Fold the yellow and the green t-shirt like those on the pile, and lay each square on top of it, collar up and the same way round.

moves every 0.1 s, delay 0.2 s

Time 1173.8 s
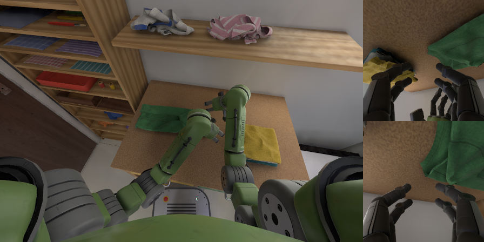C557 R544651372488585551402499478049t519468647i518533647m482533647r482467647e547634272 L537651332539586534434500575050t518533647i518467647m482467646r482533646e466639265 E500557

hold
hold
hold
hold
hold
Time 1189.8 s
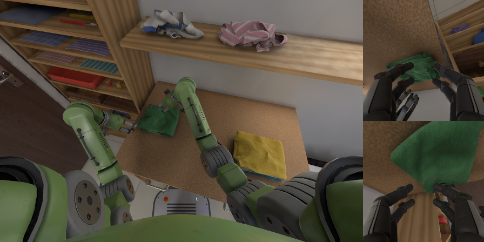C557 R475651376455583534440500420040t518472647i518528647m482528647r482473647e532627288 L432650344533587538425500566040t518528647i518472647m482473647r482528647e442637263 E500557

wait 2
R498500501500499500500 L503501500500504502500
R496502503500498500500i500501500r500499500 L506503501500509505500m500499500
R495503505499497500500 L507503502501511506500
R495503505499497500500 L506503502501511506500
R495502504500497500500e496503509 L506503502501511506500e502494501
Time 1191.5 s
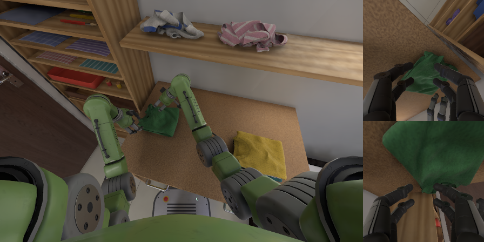C557 R467655382451583525451498413041t518472647i518528647m482529647r482472647e527623298 L439656347524594527467482593041t518528647i518471647m482472647r482529647e445635266 E500557

R495502504500497500500 L507504502501511506500
R495503504500497500500 L507503501501510506500
R495502504500497501500 L507503501502510506500e503500500
R496502504500497501500 L507503501502511506500
R496502504500497500500m500501500 L506504501501511506500i500499500r500501500
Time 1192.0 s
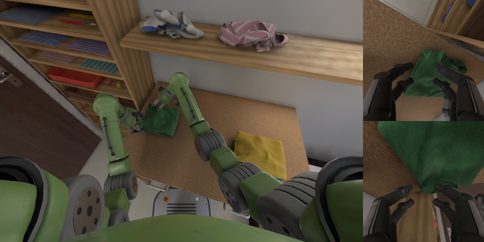C557 R464656384450584521456497410042t518471647i518529647m482529647r482471647e526620302 L442658348518595524487478597042t518529647i518471647m482471647r482529647e446636267 E500557

R495502504499497500500 L506504501501510506500
R495502504499497500500 L507503502501510506500
R495502504500497500500 L507503502501511506500
R495502504500497500500 L506503501501511507500
R495502504500497500500 L507503501501511506500
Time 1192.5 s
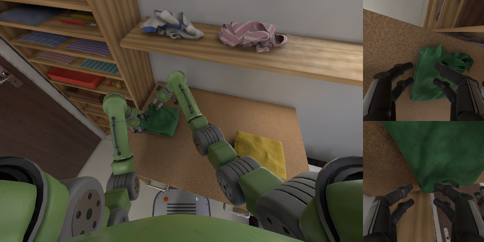C557 R461659387449584517462496408042t518471647i518529647m482530647r482471647e524617306 L445661349512597523509476597043t518529647i518471647m482471647r482530647e447638268 E500557

R496502504500497500500 L507503501501510506500
R498501502500498500500
hold
hold
hold
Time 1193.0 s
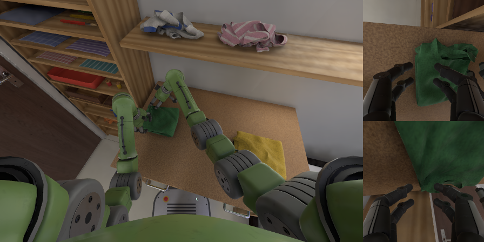C557 R459660389448584514466495406042t518471647i518529647m482530647r482471647e522613309 L448663350507597523526476594043t518529647i518470647m482471647r482530647e448639268 E500557

L501500499
hold
hold
R500500500
hold
hold
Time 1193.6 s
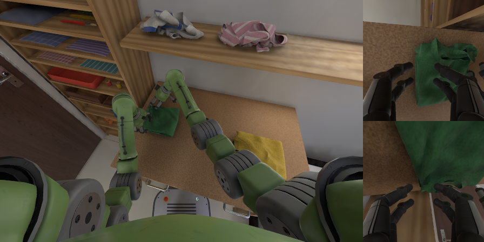C557 R459660389448584515466495406042t518471647i518529647m482530647r482471647e522613309 L448663350507597523526476594043t518529647i518470647m482471647r482530647e448639268 E500557

hold
R499504501498499499500 L502504499498501501500
R497511502497499499500 L503510499495501502500
R496514503496499498500 L503513500494500502500
R497514503496499498500 L502513500494500502500
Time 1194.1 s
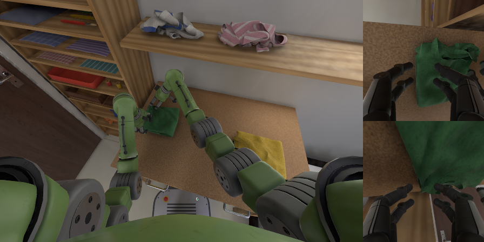C557 R458662390449585512467493406042t518471647i518529647m482530647r482471647e521611312 L448665350506598520527480594043t518529647i518470647m482471647r482530647e448639270 E500557

R498512502497499498500 L502513500495500501500
R500514500498499498500 L502513499495500501500
R500514499 L501514499
R501513498t500502500i500498500m500498500r500502500 L501513499t500498500i500502500m500502500r500498500
R501508497t500505499i500494499m500494499r500506499 L501508500t500495499i500506499m500506499r500494499
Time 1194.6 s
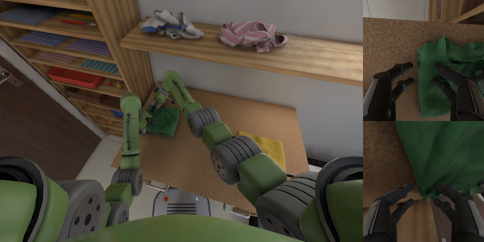C557 R457671391451587506469489406042t518471647i518529647m482530647r482471647e518603317 L449673350503599510527489596043t518529647i518470647m482471647r482530647e449639272 E500557

R501502496t500503500i500497500m500498500r500503500 L502502501t500490498i500513497m500514497r500486497
R501500495t500503499i500496499m500497499r500504499 L502500502t500483495i500524492m500524492r500476492
R500500495t500508498i500488497m500490498r500511497 L501500502t500476491i500531486m500531486r500469486
R500500495t500504500i500496500m500496500r500503500 L501500502t500481493i500523490m500523490r500477490
R500500495t500503501i500497501m500497501r500503501 L501500502t500490498i500510498m500513496r500486496
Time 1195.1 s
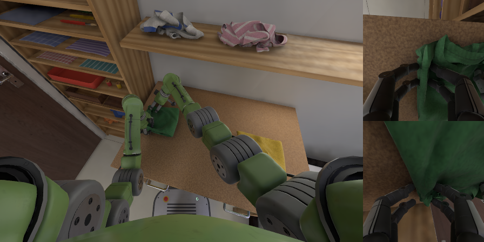C557 R456673390451587507468490406027t518479646i518522646m482521645r482480645e518605316 L449675351503599511527489596003t518512642i518494639m482492641r482510641e449640272 E500557

R500499495500500500500t500500501i500499501m500500501r500500501 L502499502t500493499i500506500m500509498r500490498
R500499495t500511496i500484495m500484495r500516495 L502499502t500491497i500509498m500512496r500487496
R500500495t500521491i500471487m500471487r500530486 L501499502t500491497m500512496
R500499496t500525488i500467482m500467483r500533482 L501499503t500490496i500511496m500514494r500486494
R500499496t500519491i500473485r500525486 L501499503t500488495i500514494m500517492r500483492
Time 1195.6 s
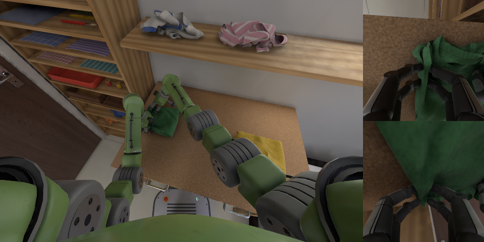C557 R456673388451587506468489406005t518489643i518510643m482509642r482493642e518607315 L449674353503599511527489596002t518511644i518493642m482491643r482510643e449640274 E500557

R500499496 L502500503t501485493i500518492m500521490r500479490
R500499496t500518491m500475486 L502500502t501480490i500524487m500527485r500473485
R500500495t500519491i500473485r500525486 L502499502t500479489i500525486m500528484r500471484
R499500495 L502499503i500526485m500528483r500471483
R499499496m500474485 L501499503t500479488
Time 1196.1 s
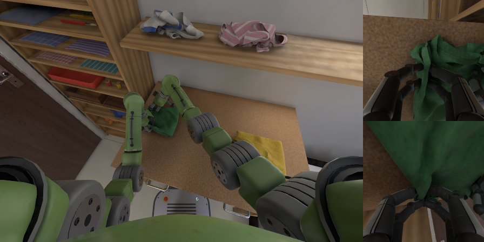C557 R455672387452587507468489406003t518490644i518509643m482508642r482493643e518609313 L450674354503599511527489596001t518510645i518493642m482492644r482510644e449639275 E500557

Rt500520490i500472484r500526484 Lr500471483
Rm500473485
R501500498r500527484
Ri500471483m500473484
Rt500521489
Rr500528483
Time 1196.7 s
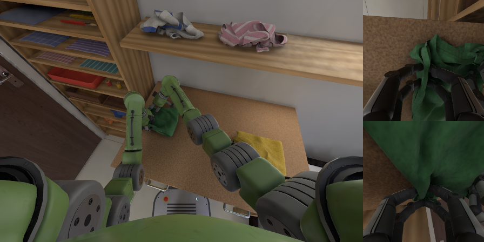C557 R455672386452587507468489406003t518490644i518509644m482507643r482493643e518610312 L450674355503599511527489596001t518510645i518493642m482492644r482509644e449639276 E500557

Rm500472483 L501500500
hold
hold
Rr500528482
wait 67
R501496499 L501496499
R502492499 L502492498
R502489499i500470482 L502489498
R503486499 L502488497
R503486499 L502487497
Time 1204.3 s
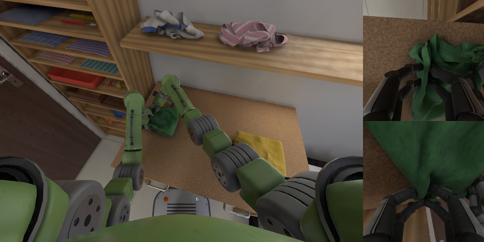C557 R455670386452587507468489406003t518490644i518509644m482508644r482494644e519610312 L450672355503599511527489596001t518510645i518493642m482492644r482509644e449638276 E500557

R503486500 L502486497
R503485500 L502486498
R503486500 L502487498
R502492499 L502492498
hold
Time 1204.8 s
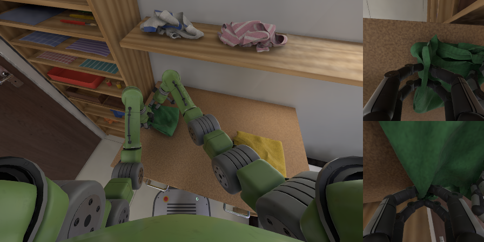C557 R457663386451587507468490406003t518490645i518509644m482508644r482494644e519609312 L451665354503599511527489596001t518510645i518493642m482492644r482509644e450635277 E500557

L501499499
R501499499
hold
hold
L502499498
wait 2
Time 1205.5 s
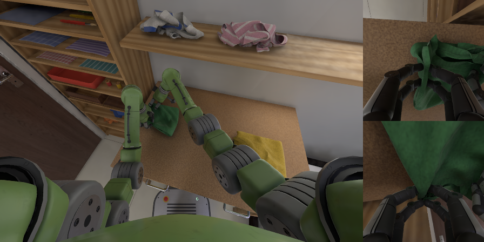C557 R457662386451587506468489406003t518490645i518509644m482508644r482494644e519609312 L452664354503599511527489596001t518510645i518493642m482492644r482509644e450634277 E500557

L501499499
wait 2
R503493495503500502500 L503493495502500500500
R506487492506501503500 L505487491504500499500
R508484489507501504500 L506484488506500498500
R508483488507500504500 L507485487506500498500
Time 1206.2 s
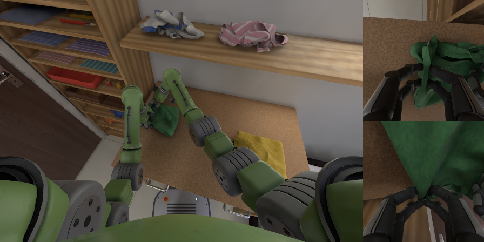C557 R458660385450586510468493406003t518490645i518509644m482508644r482494644e521613308 L453662352504599513527486595001t518510645i518493642m482492644r482509644e450634274 E500557

R508485488507500504500 L507486487505500499500
R509486489507500504500t500522488 L507486488505500499500
R509487489507500504500 L508487488505499499500
R509487488506500504500 L509487487504499498500
R509487487505499503500 L509488486503499499500m500528483
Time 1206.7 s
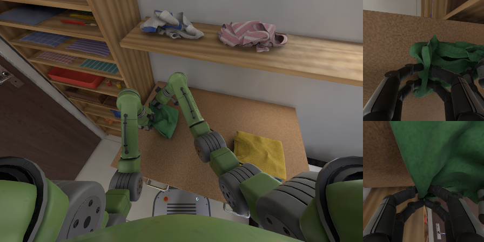C557 R462652379443579523467504406002t519490645i518509644m482508644r482494644e527623298 L456654346506597525526474593001t518510645i518493642m482492643r482510644e450635266 E500557

R509487486505499503500 L509487486504499499500
R509487486505499503500 L510488486504498499500
R509488485505499503500r500528482 L511488486503498499500r500470482
R510488485505498503500 L511488485503498499500
R511488484504498503500 L511488484504499499500
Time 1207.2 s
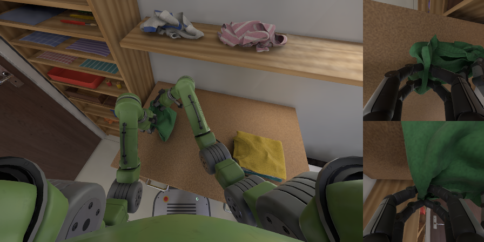C557 R466645373439574529468510406002t519490645i518509644m482507644r482494644e531629289 L461648340507595531523469592001t518511645i518493642m482492643r482510644e451635259 E500557

R511488484504499503500 L512489484503499499500
R510489484504499503500 L512489485503499499500
R506493489503499502500 L507493490502499499500
Rr500525484
hold
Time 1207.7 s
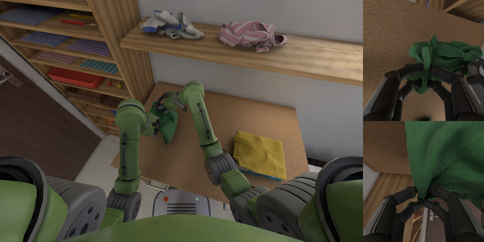C557 R471640366435569533469516406002t519490645i518509644m482505643r482496643e536632282 L466643333508593536520463591001t518511645i518493642m482493643r482510644e450634253 E500557

hold
L501499499
hold
R501499498
hold
